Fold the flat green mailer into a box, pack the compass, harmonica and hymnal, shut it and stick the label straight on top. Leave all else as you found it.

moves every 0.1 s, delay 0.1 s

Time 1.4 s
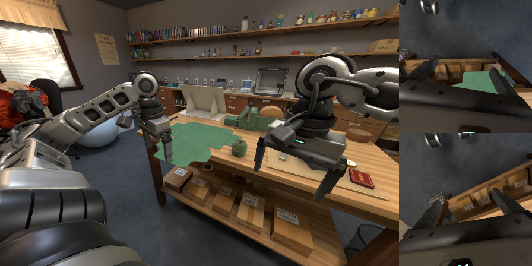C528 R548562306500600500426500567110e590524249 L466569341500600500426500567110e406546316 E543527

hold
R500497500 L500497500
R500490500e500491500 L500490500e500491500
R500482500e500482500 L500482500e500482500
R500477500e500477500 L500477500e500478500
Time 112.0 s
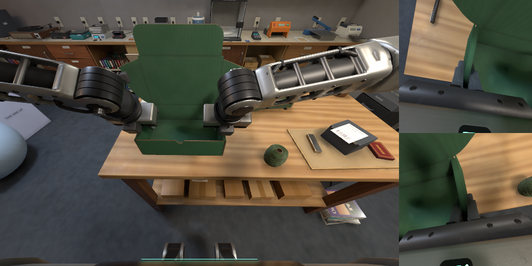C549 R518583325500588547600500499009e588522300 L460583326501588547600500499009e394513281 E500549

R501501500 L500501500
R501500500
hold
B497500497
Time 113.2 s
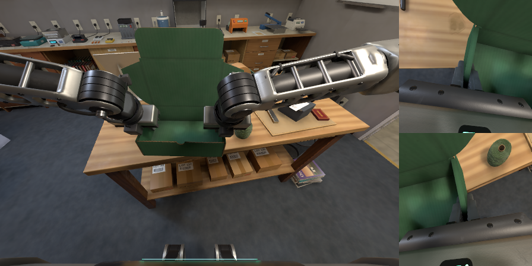C549 R518584324501588547600500498009e588522299 L460584326501588547600500498009e394513281 E500549

R501500500 L500500500 B441504434
B447503440
B455502449
B465502460
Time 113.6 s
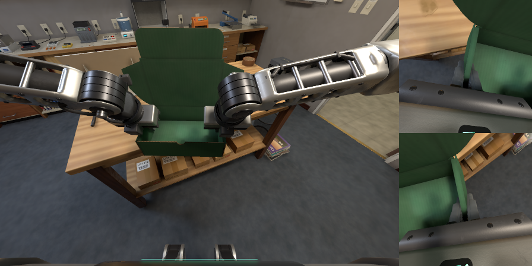C549 R518584325500588547600500498009e589522300 L460584326501588547600500498009e394513281 E500549

R500501502 L499500501 B477501473
R499501502 L498501501 B490500488
R499501502 L498501501
hold
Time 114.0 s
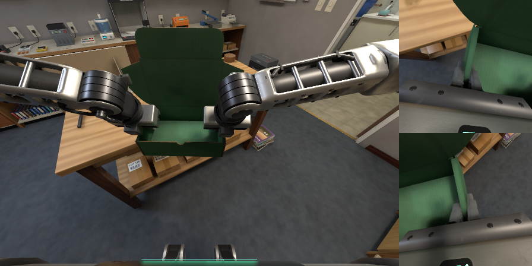C549 R518584325500588547600500498009e588522300 L460584326501588547600500498009e394513282 E500549

hold
hold
hold
hold
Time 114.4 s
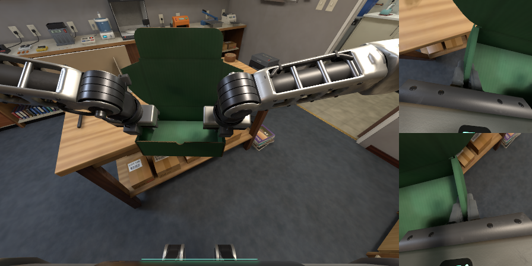C549 R518584324500588547600500498009e588522300 L460584326501588547600500499009e394513281 E500549

R500500500500500500500 L500500500500500500500
B504500497
B512500490
B522500480
B532499471
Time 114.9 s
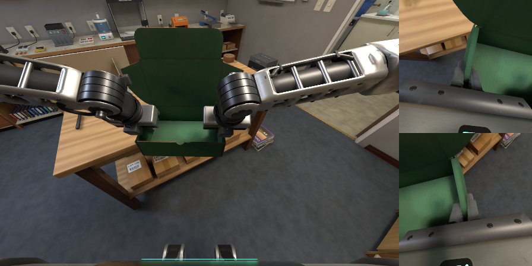C549 R518584325500588547600500499009e588522300 L460584326501588547600500499009e394513281 E500549

B540498464
L501500501 B548498457
R501500501 L501500501 B554498451
B560497446
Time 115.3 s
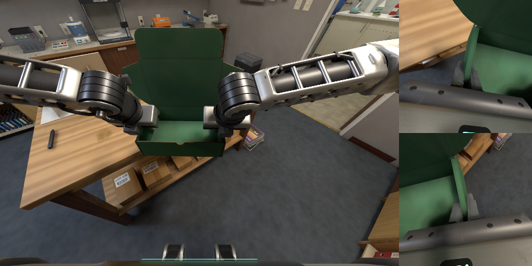C549 R518584325500588547600500499009e588522300 L460584326501588547600500499009e394513281 E500549

B564497443
R501500500 B566497440
B567496439
B567496440
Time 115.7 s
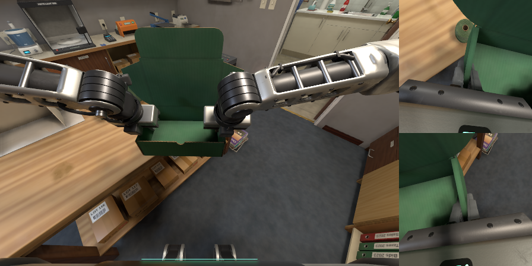C549 R518584324500588547600500498009e589522299 L460584326501588547600500499009e394513281 E500549

B565496442
B561497444
B557497448
B551498453
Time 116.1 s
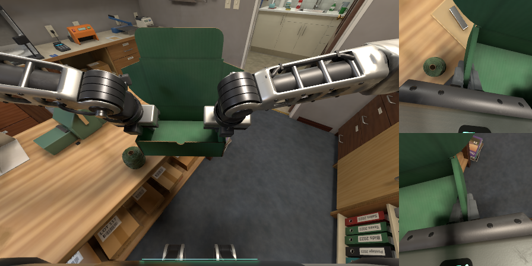C549 R518584324500588547600500498009e589522299 L460584326501588547600500498009e394513281 E500549

B544498460
B536499468
B527499476
B517500484
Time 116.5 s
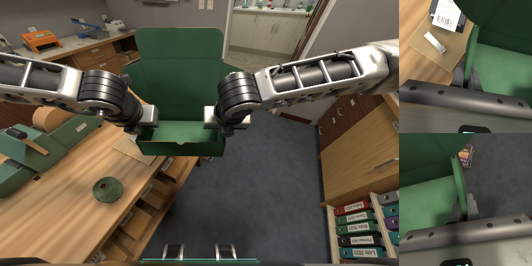C549 R518584324500588547600500498009e588522299 L460584326501588547600500499009e394513281 E500549

R499500499 L499499498 B508500492
hold
hold
hold
